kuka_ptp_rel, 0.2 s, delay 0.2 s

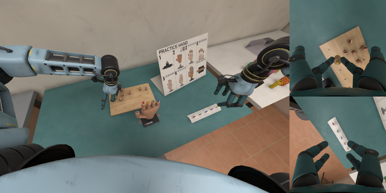R joints 116 79 -108 122 -82 94 -135, 390 -318 201, 0 0 -100, 100 -4 0, 45, tips 19 -31 131, 19 31 131, -19 31 131, -19 -31 131. L joints 110 48 -120 119 -93 83 64, 411 224 110, 3 25 -97, 100 -8 1, 112, tips 19 84 122, 19 -84 122, -19 -15 131, -19 14 131. Torso joints 660. Base. Camera 123 7 567, 55 6 -83, 10 -99 0

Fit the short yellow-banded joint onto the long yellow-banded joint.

L: PTP_REL {A1 3.19, A2 -5.78, A3 5.49, A4 -2.32, A5 8.64, A6 4.13, A7 8.12}
